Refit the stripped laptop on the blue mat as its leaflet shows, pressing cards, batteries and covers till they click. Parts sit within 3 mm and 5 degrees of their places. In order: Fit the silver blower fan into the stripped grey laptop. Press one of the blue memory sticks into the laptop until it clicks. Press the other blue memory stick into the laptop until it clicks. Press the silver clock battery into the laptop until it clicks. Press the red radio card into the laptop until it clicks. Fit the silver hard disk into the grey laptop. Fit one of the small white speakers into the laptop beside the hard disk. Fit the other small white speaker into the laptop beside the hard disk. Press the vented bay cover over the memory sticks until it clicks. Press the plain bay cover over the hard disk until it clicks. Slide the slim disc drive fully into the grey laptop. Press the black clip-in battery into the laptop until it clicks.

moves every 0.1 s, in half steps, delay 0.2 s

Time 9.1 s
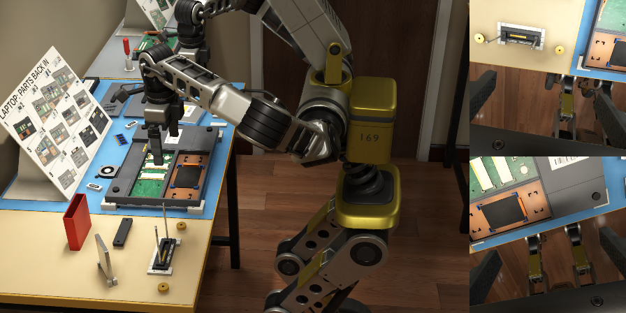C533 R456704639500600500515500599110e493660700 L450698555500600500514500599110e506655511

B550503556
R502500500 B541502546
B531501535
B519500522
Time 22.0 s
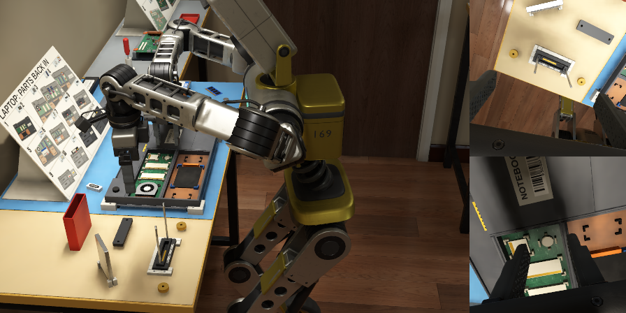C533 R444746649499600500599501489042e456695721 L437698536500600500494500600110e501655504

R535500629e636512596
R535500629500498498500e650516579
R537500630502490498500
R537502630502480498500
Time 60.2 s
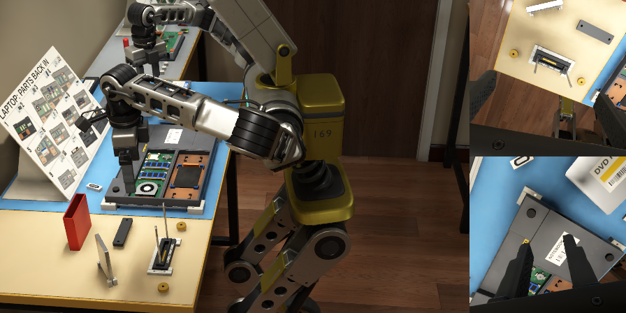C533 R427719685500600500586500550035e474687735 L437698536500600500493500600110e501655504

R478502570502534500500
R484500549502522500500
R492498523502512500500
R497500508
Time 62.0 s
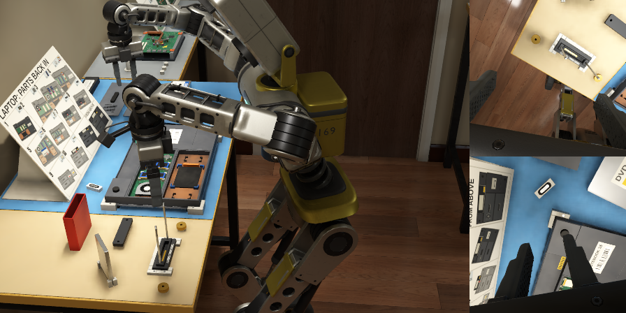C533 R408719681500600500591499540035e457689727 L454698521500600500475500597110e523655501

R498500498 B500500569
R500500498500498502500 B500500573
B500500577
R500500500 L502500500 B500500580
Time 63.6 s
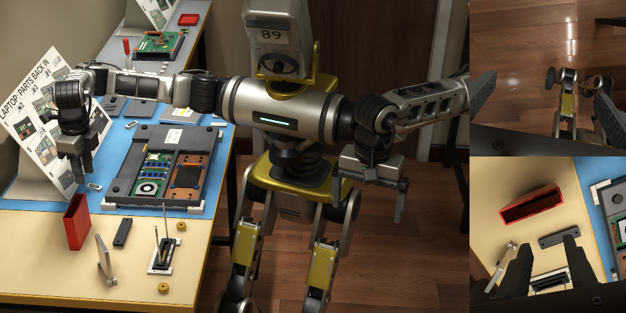C533 R406719558500600500521500598035e398689626 L562698501500600500407500538110e618655544

B500500560
B500500554
B500500547
R498500502 L498500500 B500500541
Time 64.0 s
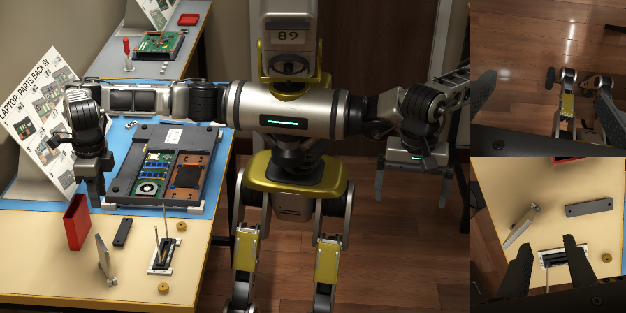C533 R418719537500600500503500600035e399689602 L582698509500600500402500521110e630655562

B500500534
B500500527
B500500519
B500500512
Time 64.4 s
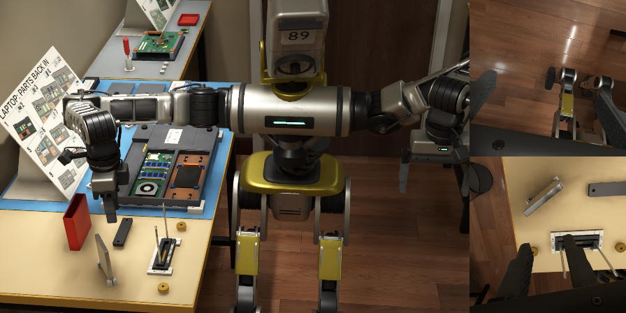C533 R427719526500600500493500600035e401689589 L593698515500600500401500510110e635655572

R498500502500502498500 L498500498 B499500505
B492500501
R500500502500500500500 B479500499
B465500500
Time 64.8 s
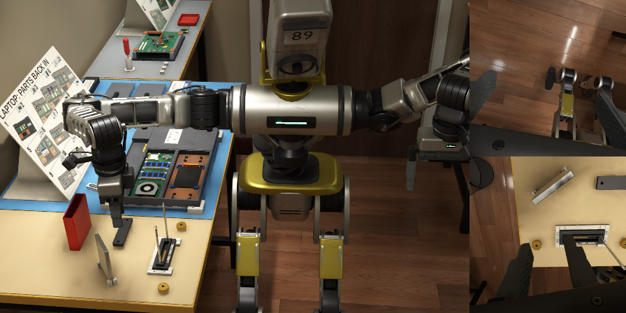C533 R429719525500600500491500600035e401689588 L595698517500600500400500508110e636655576

B453500500
R500498502 B444500500
B439500500
B438500500
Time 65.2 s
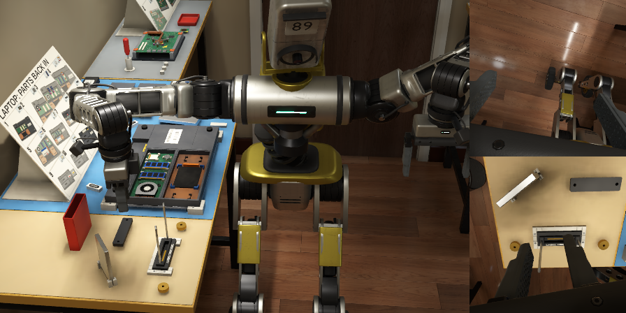C533 R430719544500600500491500600035e403689606 L597698535500600500400500508110e637655594

B440500500
B445500500
B454500500
L500500498 B466500499
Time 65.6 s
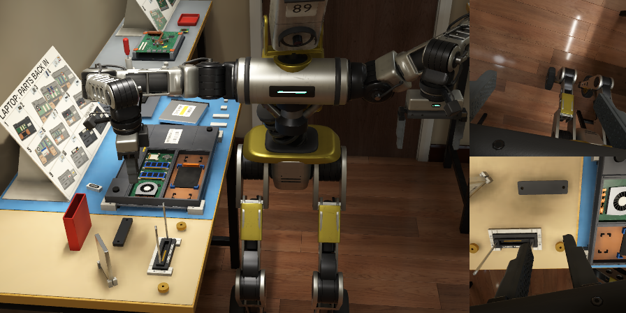C533 R432719570500600500491500600035e405689631 L599698561500600500400500508110e639655619

B480500499
B493500498
B500500487
B501500472
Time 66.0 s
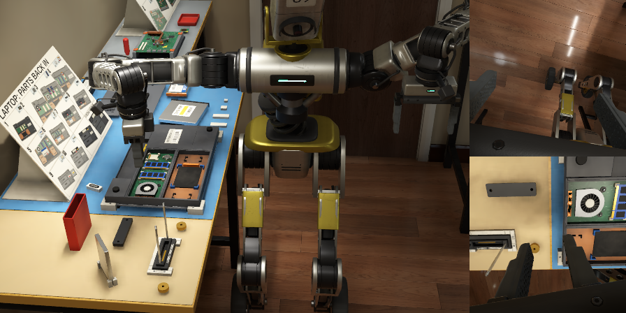C533 R433719580500600500491500600035e406689642 L599698571500600500400500509110e640655629

L498500500 B500500464
R498500504 B500500471
L500500500
R502500498 B499500498
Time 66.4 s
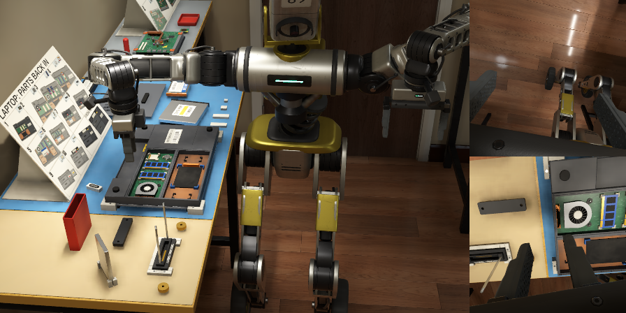C533 R425719589500600500500500600035e404689653 L590698565500600500401500517110e636655620

B499500500
B500500497
L500500500 B500500494
B500500492
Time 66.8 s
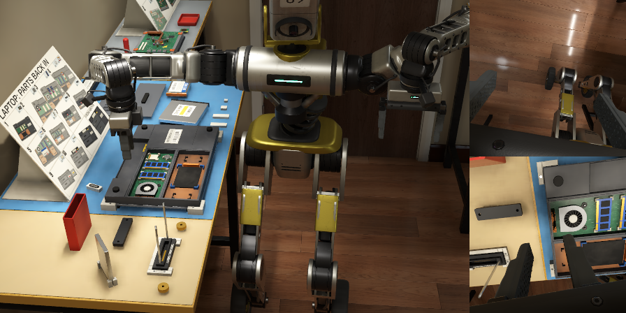C533 R425719589500600500501500600035e404689654 L590698565500600500402500518110e636655619

B500500491
B500500490
B500500489
B500500488
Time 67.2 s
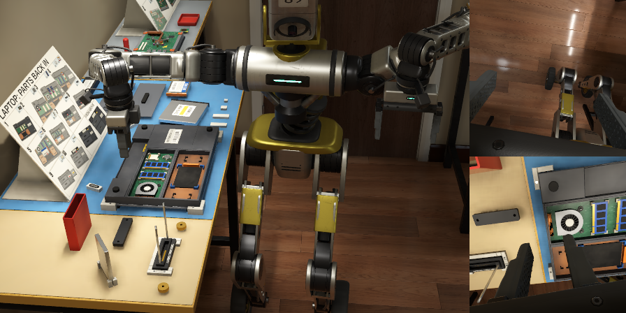C533 R423719592500600500503500600035e403689657 L587698563500600500402500520110e634655616

B500500487
B500500485
B500500484
B500500484
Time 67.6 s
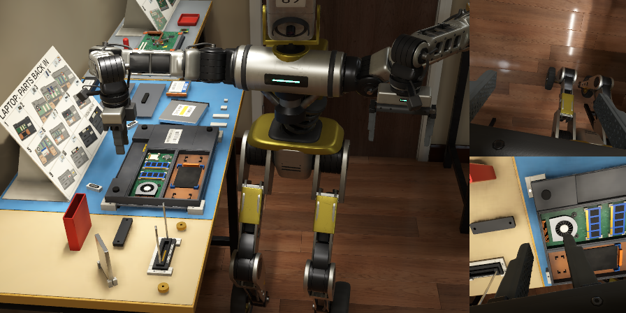C533 R420719597500600500507500600035e403689662 L583698561500600500403500524110e632655612

B500500484
B500500483
B500500482
B500500482
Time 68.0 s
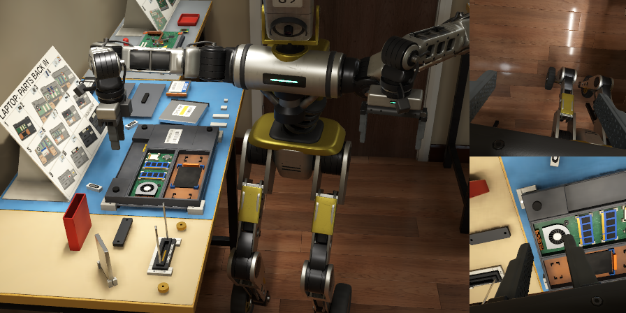C533 R416719602500600500512500599035e402689668 L577698559500600500404500529110e629655608

B500500482
B500500482
B500500482
B500500482
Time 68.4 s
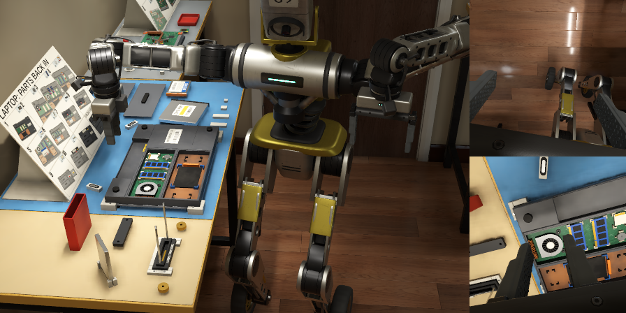C533 R413719609500600500517500598035e402689675 L571698557500600500406500534110e625655602

B500500483
B500500484
B500500484
B500500485
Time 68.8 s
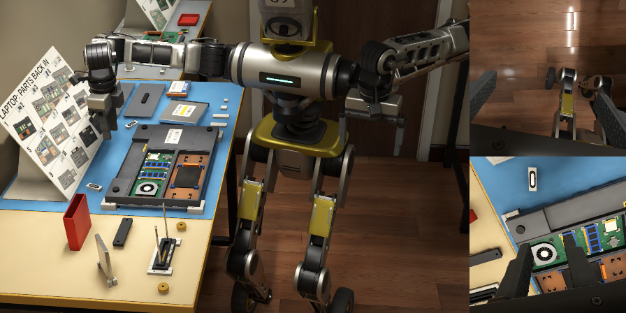C533 R409719615500600500522500597035e403689682 L565698555500600500408500539110e622655598

B500500486
B500500487
B500500488
B500500490
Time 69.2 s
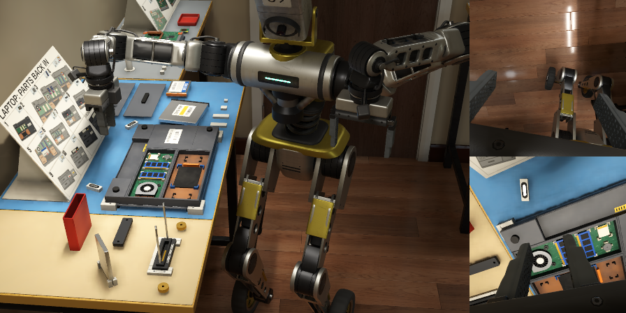C533 R407719620500600500526500596035e403689688 L560698553500600500410500543110e619655594

B500500491
B500500492
B500500493
B500500495
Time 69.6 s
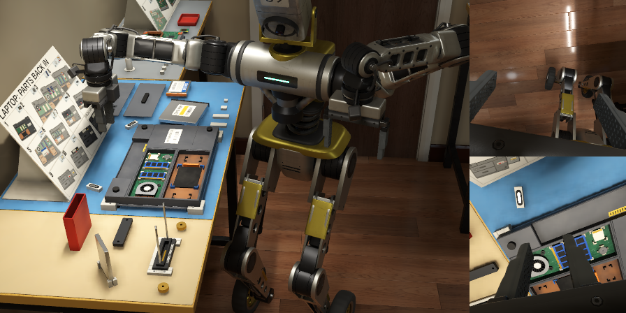C533 R406719624500600500529500596035e404689691 L557698553500600500411500545110e616655592

hold
B500500499
hold
hold
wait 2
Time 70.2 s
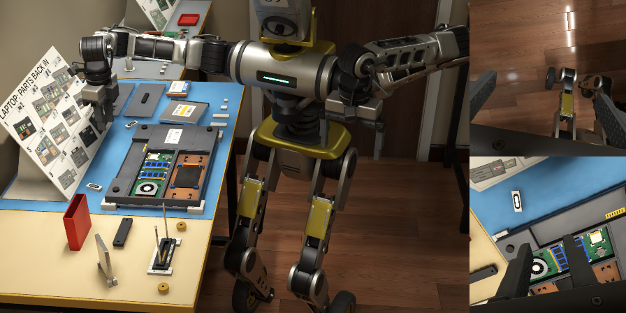C533 R405719625500600500530500595035e404689692 L555698553500600500411500546110e616655591

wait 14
B496500500
B489500500
B484500500
B487500500
B495500495
B500500483
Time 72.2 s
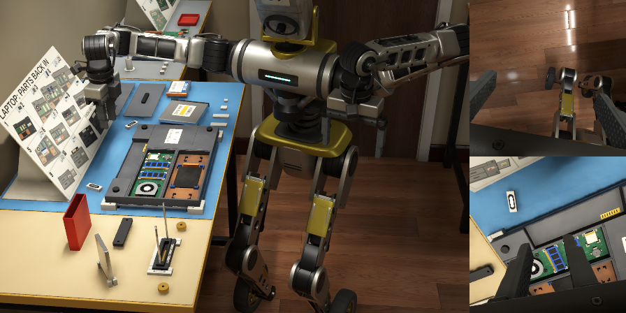C533 R408719629500600500530500595035e406689697 L558698557500600500411500546110e618655595

B501500468
R500500504 L498500502 B501500453
L498498502 B500500441
R498500502 B500500433
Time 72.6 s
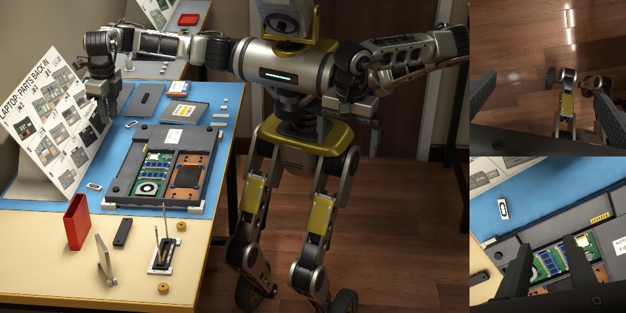C533 R405719638500600500536500593035e409689708 L550698556500600500414500552110e611655589

L498500500 B500500428
B500500427
B500500430
B500500436
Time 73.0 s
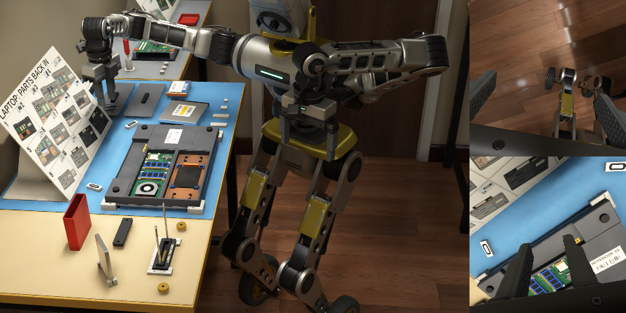C533 R400719665500600500554500584035e418689734 L525698555500600500426500568110e590654575

B500500445
L502500500 B500500457
R500500498 B500500472
L502500498 B500500488
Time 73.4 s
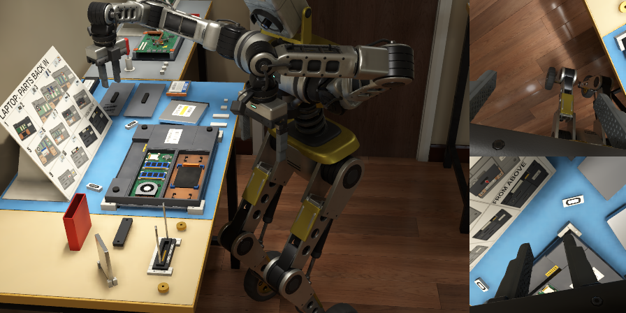C533 R400719689500600500568500573035e429689752 L503698559500600500440500580110e573654567

R500500496 L502500498
L502500498
hold
hold
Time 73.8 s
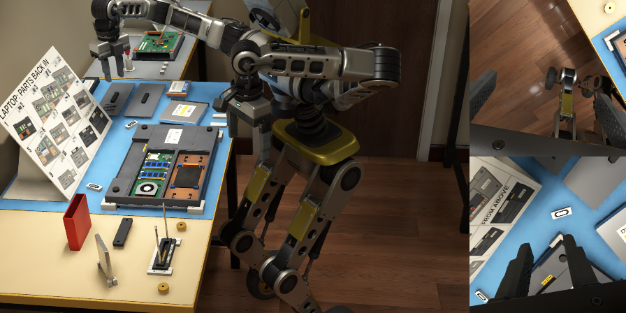C533 R400719693500600500571500571035e430689754 L500698560500600500443500582110e571655566

R501504508500510500500
R503506514502522502500
R504512524502536502500
R503514532502550502500
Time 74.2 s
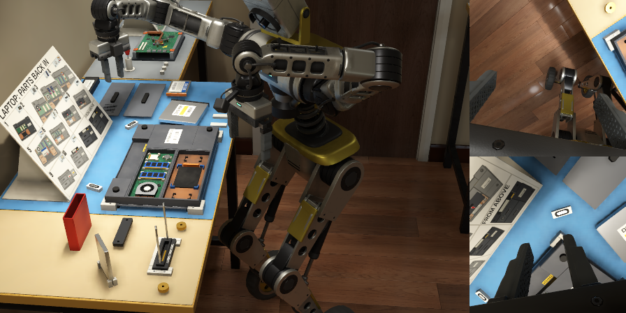C533 R400719694500600500574500567035e431690755 L500698560500600500443500582110e571655566

R503516538504560500500
R503516538506564501500
R501518538506566501500
R501516536504568502500
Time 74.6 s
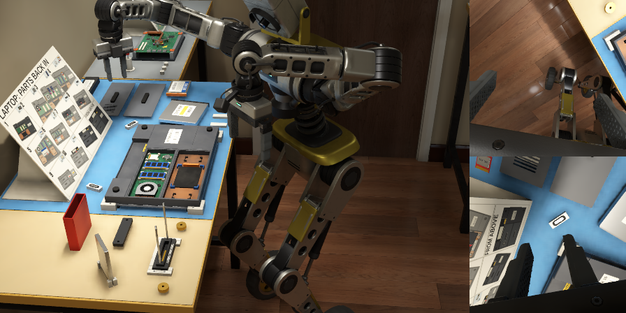C533 R401722701499600503594500535035e434692760 L500698560500600500443500582110e571655566

R499516536504568500500
R497514534506568501500
R495514532506568499500
R493514532504566498500
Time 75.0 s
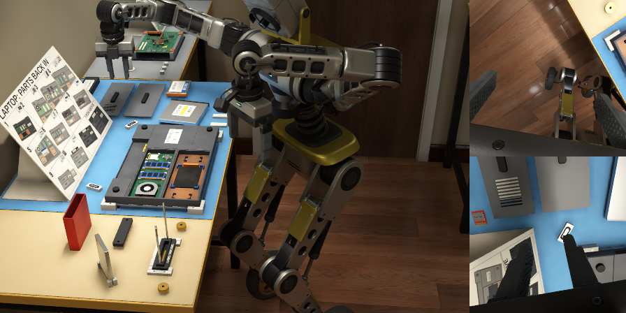C533 R401726709501600506599500486035e437694764 L500698560500600500443500582110e571655566

R491514531504566498500
R490514529504566496500
R488514527504566496500
R486514527502568496500
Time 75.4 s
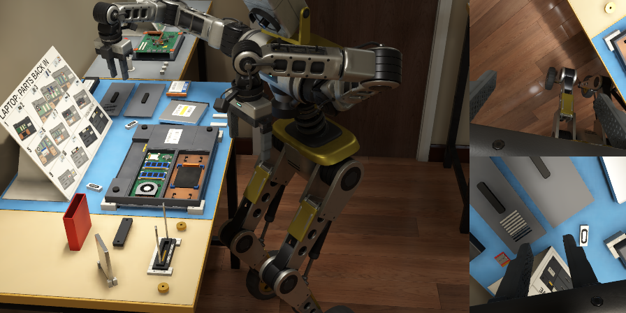C533 R400729716506599508580500440035e439696766 L500698560500600500443500582110e571655566

R482514525502568496500
R478514522502566496500
R476512518502566496500
R475512516502566496500e500494496
